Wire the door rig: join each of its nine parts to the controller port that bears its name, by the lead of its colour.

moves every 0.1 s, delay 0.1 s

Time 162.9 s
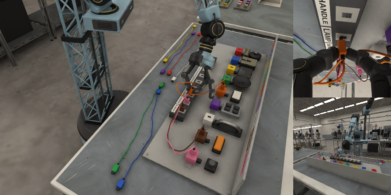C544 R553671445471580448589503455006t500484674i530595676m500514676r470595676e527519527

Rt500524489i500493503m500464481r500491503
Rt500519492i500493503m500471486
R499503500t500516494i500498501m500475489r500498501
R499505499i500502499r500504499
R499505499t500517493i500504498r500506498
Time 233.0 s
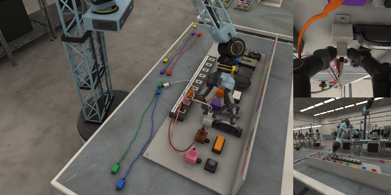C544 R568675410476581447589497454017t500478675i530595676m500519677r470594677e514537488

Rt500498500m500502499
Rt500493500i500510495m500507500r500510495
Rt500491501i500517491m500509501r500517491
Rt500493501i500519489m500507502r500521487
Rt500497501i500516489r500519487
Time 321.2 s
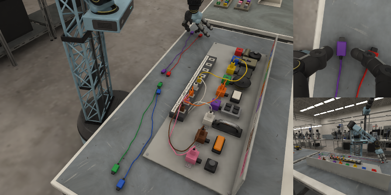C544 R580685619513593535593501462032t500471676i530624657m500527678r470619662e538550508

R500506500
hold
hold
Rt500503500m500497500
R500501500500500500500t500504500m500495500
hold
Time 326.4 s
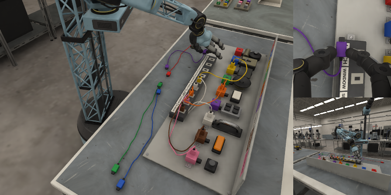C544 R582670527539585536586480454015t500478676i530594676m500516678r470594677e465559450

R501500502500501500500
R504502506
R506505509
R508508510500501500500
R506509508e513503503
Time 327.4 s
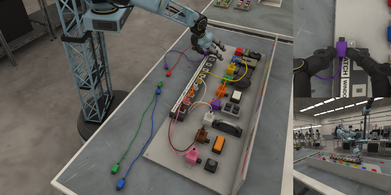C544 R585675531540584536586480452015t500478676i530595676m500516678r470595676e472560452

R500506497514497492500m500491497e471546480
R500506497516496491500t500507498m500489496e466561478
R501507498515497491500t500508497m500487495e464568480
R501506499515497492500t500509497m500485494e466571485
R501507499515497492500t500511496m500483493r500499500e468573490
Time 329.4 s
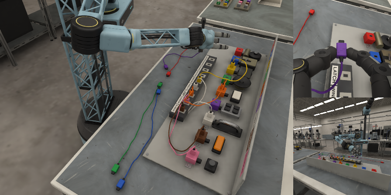C544 R586651524550548572586481453013t500479675i530592677m500516678r470593677e442600441

R497481448476500509500t500531484m500453470e503447505
R498486453478501509500t500534481i500501499m500449465e506439508
R498489456479501509500t500536480m500447462e510435512
R498489455478502510500e513434516
R498489453477502511500i500501500e517435520
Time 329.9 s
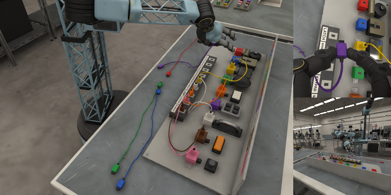C544 R584643498541578547589477460012t500480675i530593676m500516677r470594677e442572444

R497488451476503513500e522436524
R498488448476503514500
R498489445475504515500
R498490442474505517500e539450532
R498491441473506518500e544461532
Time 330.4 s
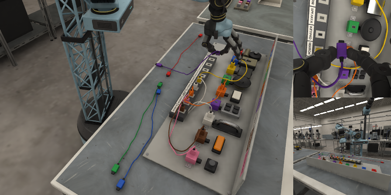C544 R582638471522597509592483464012t500480675i530594676m500516677r470594677e453542455

R498494440473506519500e549472530
R498503441474507519500e552485525
R498515444476507518500e554500518
R499533454481506515500e550516509
R499551468487504511500e540528500
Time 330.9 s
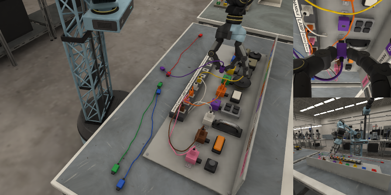C544 R581638443493595471591494458012t500480675i530594676m500516677r470594677e477532468

R499560482492501506500e529532494
R499560492e520532491
R499549497e513526492
R499535500e508519494
R500520500500500500500
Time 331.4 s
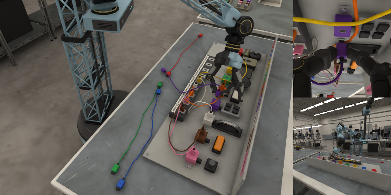C544 R580664434482590460590498456012t500480675i530594676m500516677r470594677e490546465

R500509501
Rt500531484i500498501m500452468r500498500
Rt500526488i500494502m500458475r500494502
Rt500521491i500493503m500465481r500493503
R500500500499500500500t500516494i500495502m500472487r500496502
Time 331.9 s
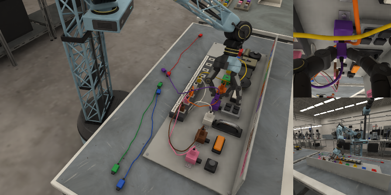C544 R580669434482590460590498456013t500480675i530591678m500516677r470591678e492549464

R500501500498500500500i500501500m500473487r500501500
R501503501497500500500i500504498r500504498
R501503501496500501500
R501503501496500501500i500504498r500504498
R501502501497500500500
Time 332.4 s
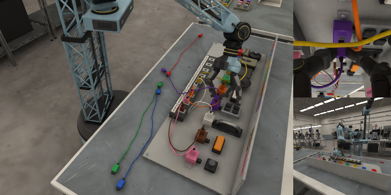C544 R580670434481588456590497456013t500479675i530592677m500516678r470591677e494549465

R500502500
R500503500
R500504500
R500504500
R500504500
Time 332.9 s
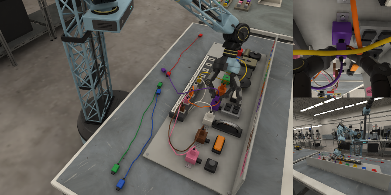C544 R581672434482587454590496456013t500479675i530593677m500516678r470593677e495549466

R500504500
R500504500t500519492i500501500m500470485r500501500
Rt500523490m500465481
Rt500527487m500460476
Rt500530485m500455472
Rt500533482m500451467
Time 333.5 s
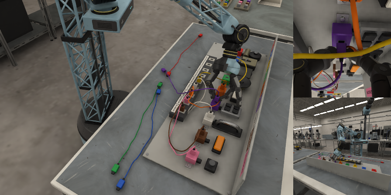C544 R581673434482587454590496456013t500479675i530595676m500516677r470594677e495550466

R499504500t500536480m500447462
R499506500
R500508500
R500510500
R499510499
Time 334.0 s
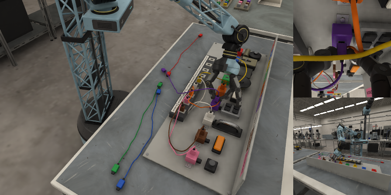C544 R581673434482587454590495456012t500480674i530595676m500516677r470594677e496550466

R499511499
R499509499e500508496
R499508499
R499506499
R499503500
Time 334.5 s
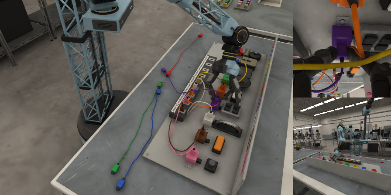C544 R581675434482587454590495456012t500481674i530595677m500516677r470594677e496552465

R500502500
hold
hold
Rt500532483i500503498m500451467r500503498
Rt500516493i500514492m500472485r500515492
Rt500497500i500524485m500500498r500522487
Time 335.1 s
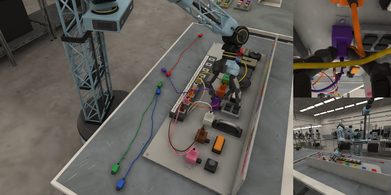C544 R581674434482587454589495456012t500480674i530596676m500516677r470595676e496551465

Rt500490502m500511501r500526483
Rt500489502i500515490m500513501
Rt500489502i500509493m500513502r500511491
Rt500495501i500507495m500506501
Rt500499500m500501500r500502498
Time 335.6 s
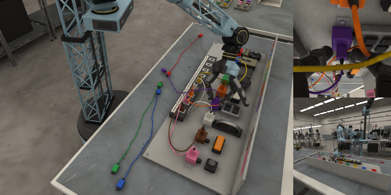C544 R581675434482587454590496456036t500470676i530621660m500529678r470623658e496552465

Rm500498500
hold
Rt500501500
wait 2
R501490503t500502499m500497499
R503477508t500507498i500498502m500490497r500497503
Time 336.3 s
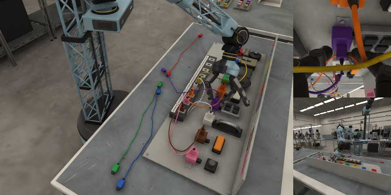C544 R581675434482587454590496456034t500470676i530625657m500528678r470625657e496552465

R507460514t500503499i500499500m500496499r500500501e497478509
R508448519501500501500t500507498i500497502m500491497r500496504e494474511
R508441521505497502500t500498501i500501499m500505502r500501499e490472511
R504442524510495502500i500505496m500505502e484473508
R490455532515492502500i500505496m500506502e472476501
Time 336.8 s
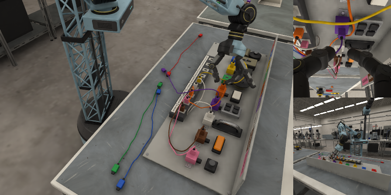C544 R584652442482589457591498459024t500475675i530620662m500522677r470622659e493540470

R473473541519489503500i500504496r500504496e461481493
R459492544521487503500i500501499e454488487
R454503544522487502500i500501499e450496483
R451511543522487501500i500503497e448504480
R451514542522487500500i500503497e447511478
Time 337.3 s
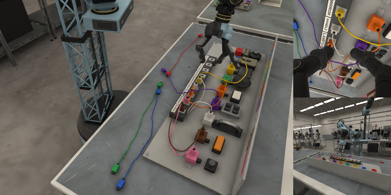C544 R570643461485597481597511478030t500472676i530622659m500526678r470622659e474531467

R451516541522487499500e447517477
R451518541522487498500i500503497e447524476
R452523540522487497500e448532475
R454528539522487496500e450541475
R458536536520488496500e456547476
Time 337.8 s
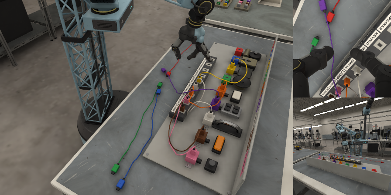C544 R543652485489598516599509509031t500472676i530622659m500526678r470622659e447540456

R461542533517490496500e462550479
R468544528513493497500e473543484
R474542523508496498500e483534489
R483533516e492521493
R490522510
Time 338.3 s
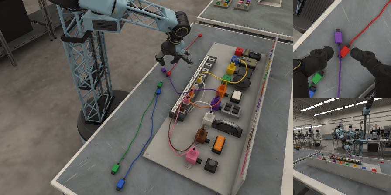C544 R528671499491593536597500523031t500472676i530622659m500526678r470622659e431560447

R496510504
R499504501
hold
hold
R500503502500498500500
R499507504500495500500
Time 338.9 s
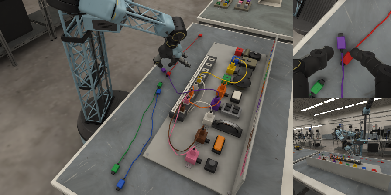C544 R525677502491593536597500523031t500472676i530622659m500526678r470622659e430564446

R499510506500492501500
R500510505500492501500
R501512504500493501500e513509497
R500514503500495501500e508512496
R499514502
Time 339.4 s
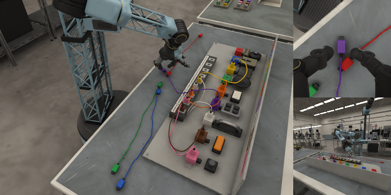C544 R525681504486593535594501534031t500472676i530622659m500526678r470622659e436567445

R499512501
R500509500
R500506500
hold
hold
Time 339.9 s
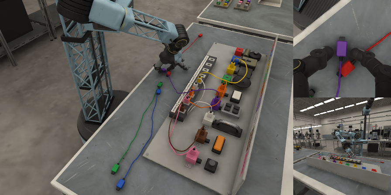C544 R525687504485592535593502536030t500472676i530622659m500525678r470622659e438570444

Rt500503500i500502498m500497500r500503497
Rt500505500m500496500
hold
Rt500505500i500503497m500496500r500503497
Rt500505500m500496500
R501502501500500499500t500505500m500496500
Rt500505500m500496500
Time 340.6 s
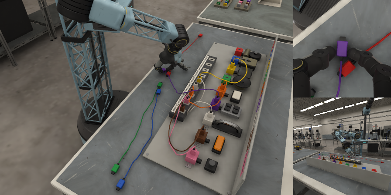C544 R524687504484593535593502536021t500476676i530621660m500520678r470621660e438570444

Rt500506500m500496501
Rt500501500m500499500
Rt500506498i500503498m500493497r500503498
R500502501t500510496i500499501m500486494r500499501
Rt500513495i500494505m500482492r500494505
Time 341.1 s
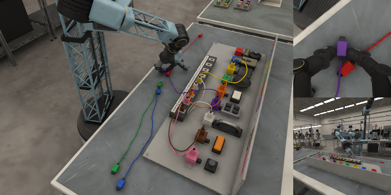C544 R525687504485593534593502536016t500478676i530622660m500517678r470622660e438570444

Ri500492506r500492506
Rt500513495i500491507r500491507
Ri500492505m500483493r500492505
Ri500492505r500492505
Rt500512496i500493505r500493505
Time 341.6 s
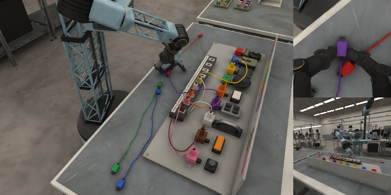C544 R525687504485593534593502536014t500479675i530611668m500517677r470611668e438570444

Ri500492505r500492505
hold
R500497500i500499500r500497502
R500488500i500499500r500495503
R500472501i500498501m500482493r500495503e493485504
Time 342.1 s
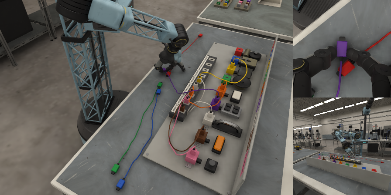C544 R525687504486593535593501536014t500479675i530602674m500517677r470607671e437570444

R502456501500502500500t500508497i500496502m500488495r500498501e486477506
R504446502502508498500t500507498i500496502m500490497r500498501e477473509
R507442503504517496500t500508497m500488495e465473511
R513445507507524495500t500509497i500497501m500485495r500498501e462479511
R521451510510527494500t500511496m500483493e468487509
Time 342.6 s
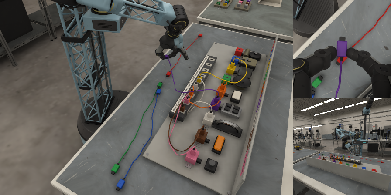C544 R527662505495592539598496521015t500479675i530599675m500517678r470602673e428558448

R531463513511528493500t500512496i500498501m500482493r500498501e478496505
R540477515511528492500i500498501e490502501
R545494513511528492500e500508497
R548510507511529491500m500482492r500498500e506510495
R547524500509524491500e514516492
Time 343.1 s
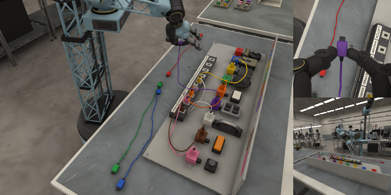C544 R546649512527583549595486472014t500479675i530595676m500517678r470600674e420555450

R546534495505515492500i500499500r500498501e527523489
R543539492502507495500r500496502
R538538491501503497500
R528530492
R518521494
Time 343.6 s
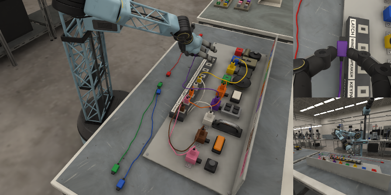C544 R568666509543576548586481453014t500479676i530594676m500517677r470596676e434566445

R510512496
R504505499
Rt500508497m500487495r500499500
Rt500505498m500492497
hold
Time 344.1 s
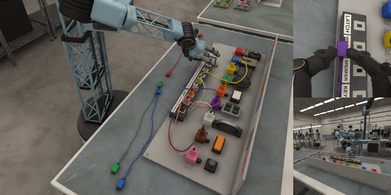C544 R571670508544576548586480453015t500479676i530594676m500517678r470594677e440570444

R502501502t500505499r500501500
R505503505i500501500
R508506508
R508509509e514503500
R506509507e512503500
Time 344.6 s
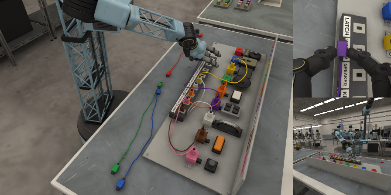C544 R574672510544576548586480453016t500479676i530595676m500517678r470595676e443570444

R504508503e506503499
R503506501e504503499
R501505500e501503499
R500505499503499498500e493516496
R500506499509498494500e481541492
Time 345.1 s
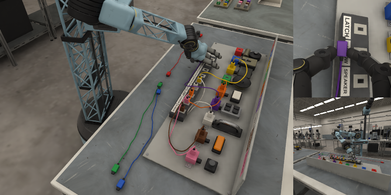C544 R575676511544576548586480453016t500479676i530595676m500517678r470595676e446572444

R501507499515497492500t500506498m500491497e473562490
R501506499517496491500e473571493
R501507499517496490500t500508497m500488496e475569497
R501509499518496490500t500509497m500486495e480567501
R502509500516497492500t500510496m500484494e487556503
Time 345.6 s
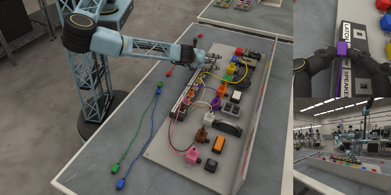C544 R575678511550554568586479453015t500479676i530595676m500517677r470595676e435599441

R502508501509498496500t500511496i500499500m500483493e496533503
R502506502503499499500t500512495m500482493e500512501
hold
hold
R500495502t500516494i500502499m500477491r500502499
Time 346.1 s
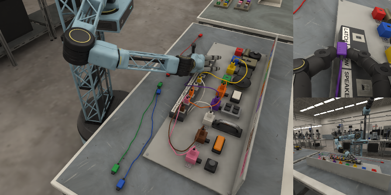C544 R576678511551543575586479453014t500479676i530594676m500517677r470595676e431613442

R499484502499500501500t500527487i500505498m500461479r500504498
R500470497494499503500t500532483i500504498m500454471r500503498e502469498
R500464490488499506500t500527487i500499501m500461478r500498500e504455497
R501470488482500508500t500522491i500494503m500468484r500495502e509441499
R500481491478500509500t500523490i500495502m500466482e515435502
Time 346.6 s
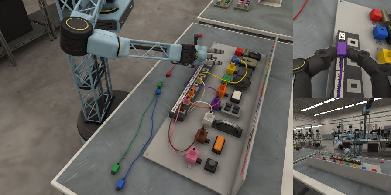C544 R576667509548553569587479456013t500480675i530597675m500516677r470596675e432602441

R500484491475500510500t500526488m500461478r500498501e521431506
R499488491474501511500t500530485i500500499m500456473e528432511
R500488491474502512500t500535481i500502499m500451467r500501500e531435514
R500489490473502514500t500537479m500448463e537444516
R501491489472503516500e544452518
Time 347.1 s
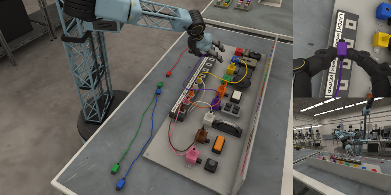C544 R575661503536585538590478463013t500480675i530594676m500516677r470594677e442569444

R501494488473504516500e549450524
R501495489475505516500t500536480e553447530
R500497489476505516500
R501499489477505517500
R501501489478506517500e560471537
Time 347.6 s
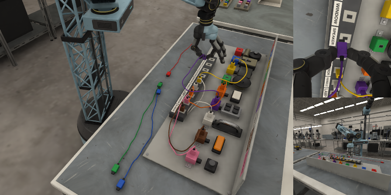C544 R575659497514599499592486464012t500481675i530595676m500516677r470594677e466544457

R501502488478507517500e561483536
R500505486479507517500e558494532
R498513480484505514500e545505521
R497520476489503510500e529513508
R496523480495501506500t500533482i500499500m500451467e516515500
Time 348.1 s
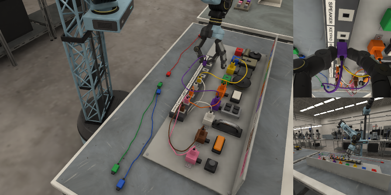C544 R575661489485592465590498457012t500481675i530595676m500516677r470594677e494537472

R498519491t500534482m500450466e509513498
R499511499t500536480m500448463e504507498
R499504500t500531484i500499501m500453470r500498501
R499501500t500526488i500494503m500460477r500495502
Rt500521491i500493503m500466482r500494502
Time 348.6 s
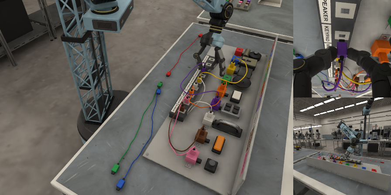C544 R573668483480590461590500456012t500481675i530593677m500516677r470594677e498542472

Rt500516494i500495502m500473488r500496501
Ri500501500r500500499
R500501500499500500500i500504498m500473487r500503499
R500502501497500500500i500505498r500504498
R500503502495500499500
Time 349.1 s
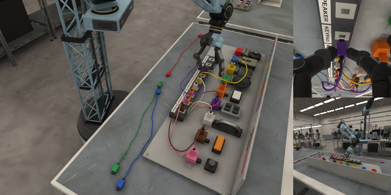C544 R573668483480590460590500456014t500480675i530590678m500516677r470590678e499542472

R500504502495500499500
R499504501496499500500i500502499r500502499
R500503500497500500500
R500502500498500500500
R500503500
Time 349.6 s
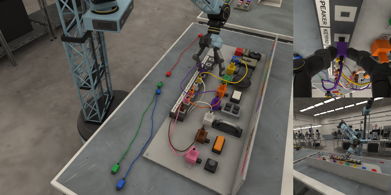C544 R573670484481587454590496456014t500480675i530594676m500516677r470593676e502542475

R500504500
R500504500
R500504500
R499504500
R499504500t500519492m500470485r500501500
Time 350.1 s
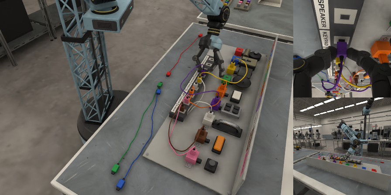C544 R573672484481586453590496456014t500480675i530594676m500516677r470593676e503542475

Rt500523490m500465481
Rt500526487m500460476
Rt500530485m500455472
Rt500534482m500450465
R500502500t500535481m500447462
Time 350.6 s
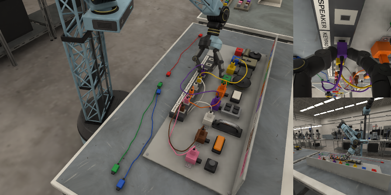C544 R573672484481586453590496456013t500481675i530594676m500516677r470595676e503543475

R500503500e500505497
R500505500
R500508499
R500509499
R500509499
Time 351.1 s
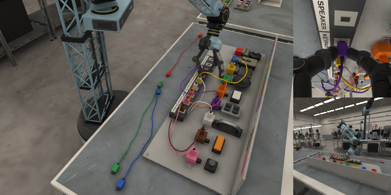C544 R573674484481586453590496456012t500481674i530594676m500517677r470595676e504544474

R500507499
R500507499
Rt500535480m500448464
R500506499
R500503500
R500501500
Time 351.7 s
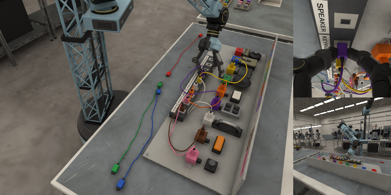C544 R573675484481586453590496457012t500481674i530595676m500517677r470595676e504544474

hold
hold
Rt500502497i500494501m500483492r500495501
Rt500479499i500492502m500511499r500493502
Rt500481498i500492502m500509498r500493502
Rt500480497i500488503m500510498r500493501
